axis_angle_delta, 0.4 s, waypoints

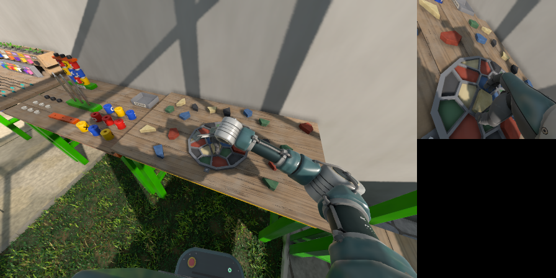R 548 44 43, 0 0 -100, 95 33 0, 61, tips 15 9 125, 24 85 126, 6 85 125, -10 40 62, -21 39 56. Base. Camera 132 10 551, 66 10 -74, 15 -99 0

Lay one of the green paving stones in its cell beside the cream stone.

position: 0.7 -4.6 2.4; rotation: 0.01 0.00 1.00 4.6; gripper: 6.1; thumb: 0.0 0.0 0.0; index: 0.0 0.0 0.0; middle: 0.0 0.0 0.0; ring: 0.0 0.0 0.3; little: 0.0 0.0 0.3
base: 0.0 0.0 0.0
